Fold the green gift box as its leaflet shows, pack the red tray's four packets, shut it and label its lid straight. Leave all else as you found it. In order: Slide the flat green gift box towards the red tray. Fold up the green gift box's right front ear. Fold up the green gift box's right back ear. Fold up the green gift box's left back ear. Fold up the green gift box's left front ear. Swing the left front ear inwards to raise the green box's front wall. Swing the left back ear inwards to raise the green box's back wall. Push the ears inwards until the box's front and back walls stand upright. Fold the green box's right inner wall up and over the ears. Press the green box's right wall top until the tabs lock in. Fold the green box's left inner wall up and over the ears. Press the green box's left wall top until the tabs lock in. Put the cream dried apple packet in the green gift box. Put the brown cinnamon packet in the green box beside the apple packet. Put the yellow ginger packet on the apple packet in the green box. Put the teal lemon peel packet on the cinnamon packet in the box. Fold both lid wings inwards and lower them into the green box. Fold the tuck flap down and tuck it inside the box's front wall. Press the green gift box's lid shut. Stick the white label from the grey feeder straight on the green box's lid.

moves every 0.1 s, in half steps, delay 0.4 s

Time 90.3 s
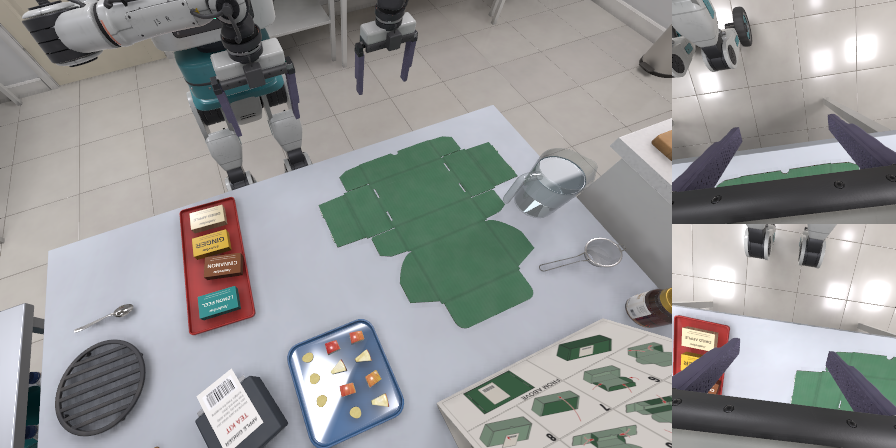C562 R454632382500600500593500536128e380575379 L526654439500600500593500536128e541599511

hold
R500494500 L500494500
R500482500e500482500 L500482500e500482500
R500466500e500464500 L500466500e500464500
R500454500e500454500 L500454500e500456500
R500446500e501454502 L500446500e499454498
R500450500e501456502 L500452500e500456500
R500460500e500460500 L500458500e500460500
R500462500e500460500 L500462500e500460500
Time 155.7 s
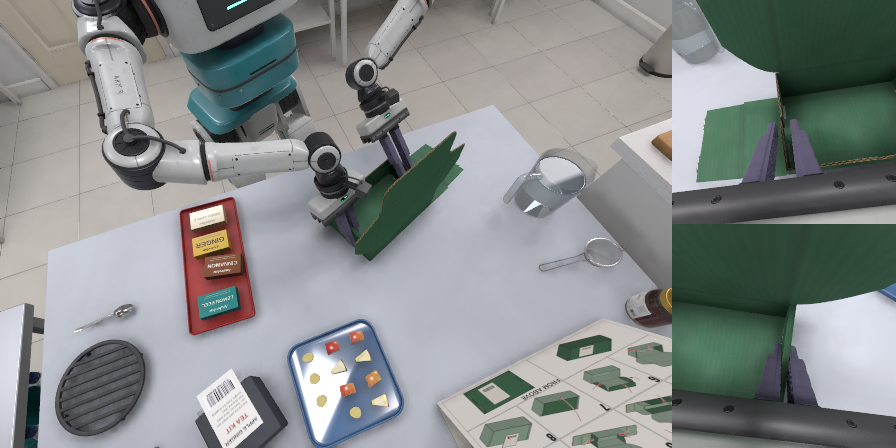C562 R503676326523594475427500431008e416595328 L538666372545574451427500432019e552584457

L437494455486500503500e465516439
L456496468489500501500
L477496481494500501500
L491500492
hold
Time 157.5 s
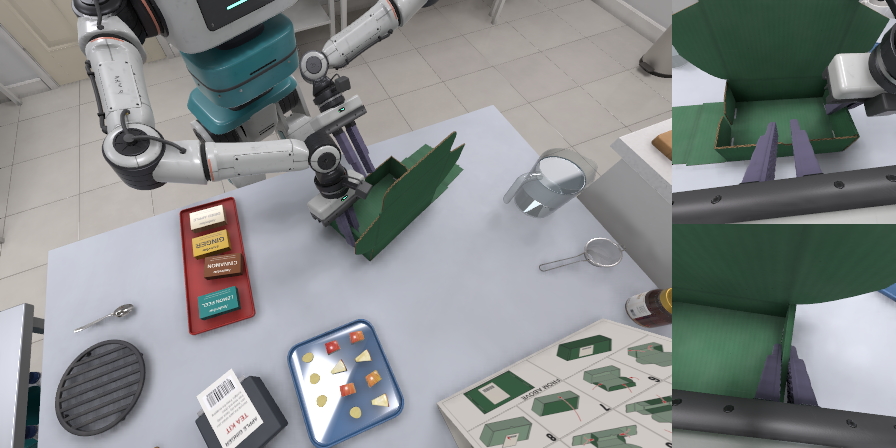C562 R503676326523594475427500431008e416595328 L511656361544565439428485432019e543588438

L467506454498514488500e459470452
L482504464507520480500e469466467
L490504471512522477500e479476480
L490510474513522479500e481482483
L491516480511518482500
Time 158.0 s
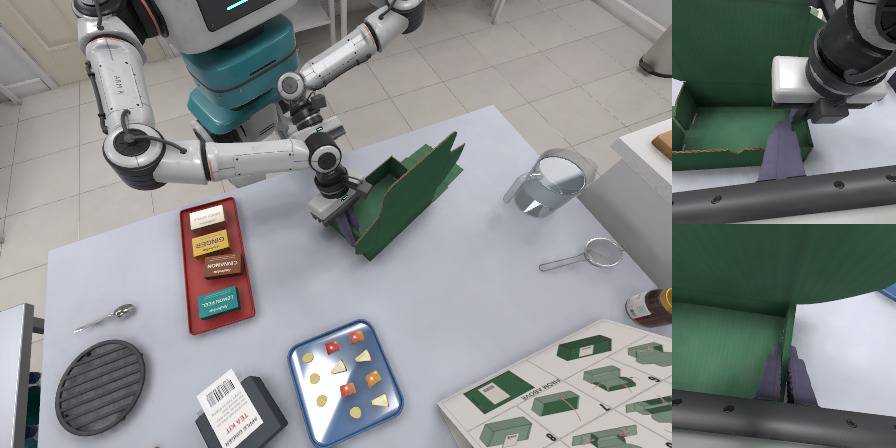C562 R504676326523594475427500431008e416596327 L498657346544557431428477435000e531594425

L495522487506512487500
L497528495
L499534498503502501500
L498546501
L496556505
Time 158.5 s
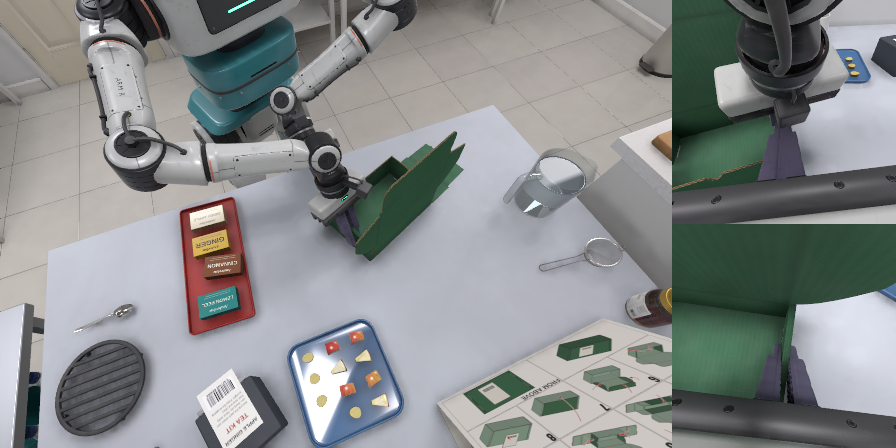C562 R504676326523594475427500431008e416596327 L494659338542555428414497448000e525588419

L492558507
R503512501
L492558509
hold
hold
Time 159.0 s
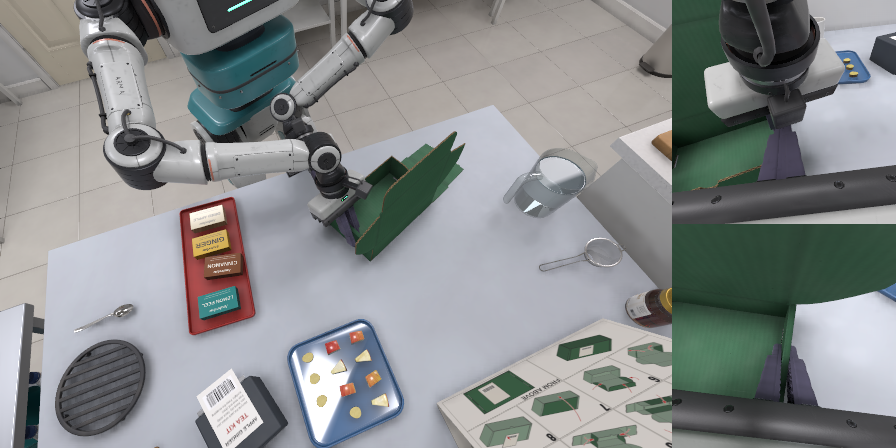C562 R504676326524594475427500431009e416596328 L495660336543550425413500450000e523590418

R503514501 L492560509
R503518501 L491562508
R503522501 L491564508
R503526501
R503530501
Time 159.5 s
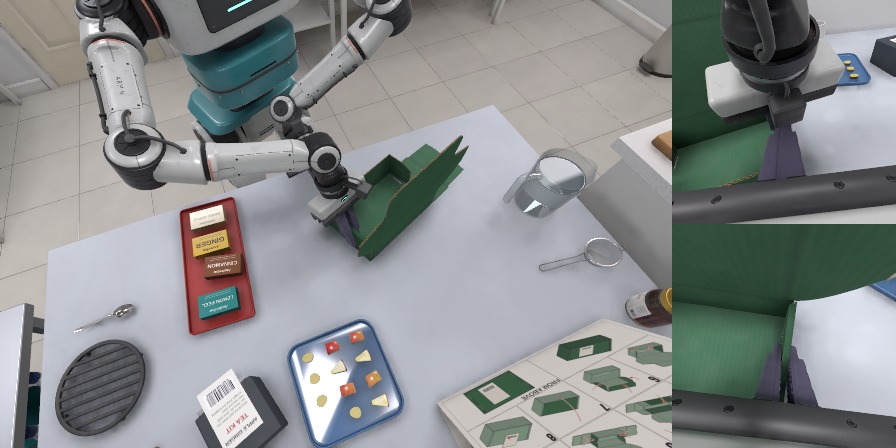C562 R504676326524594475427500431009e416597327 L495660336544549424414500450000e523591418

R501536502 L491564508
R501540502
R500544500
R501550502
R501552502 L492564507
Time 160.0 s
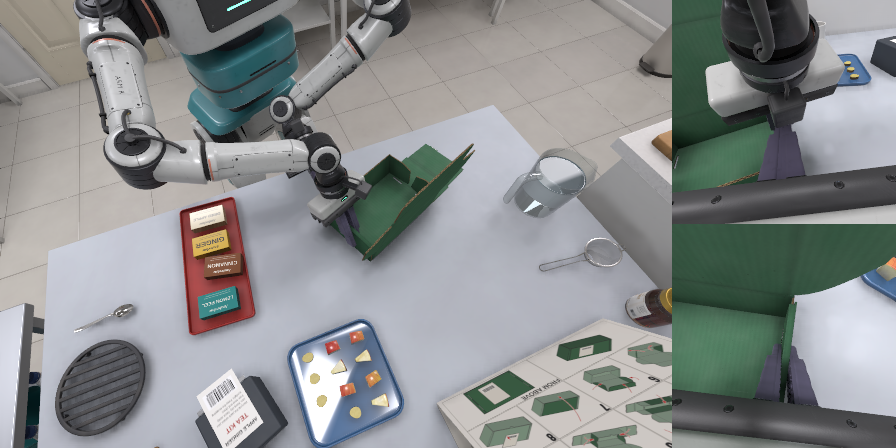C562 R504676326524594475427500431009e416597328 L495660336544548424414500449000e523591418

R501552502
R499550503
hold
L492558507
R499534503 L492544507
